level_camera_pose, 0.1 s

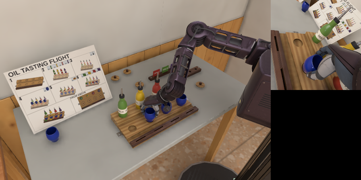R 69 708 633, 2 100 -1, -93 2 38, 45, tips 13 11 105, 20 68 105, 5 68 105, -8 36 47, -18 35 43. Base. Camera 766, 0 66 75, 100 0 0
R517677408502600499407502538045t500500500i500500500m500500500r500500500l500500500 B500500500

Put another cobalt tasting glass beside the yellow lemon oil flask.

R517679408502600499407502538030t500514499i499494499m500494499r500499501l501499501
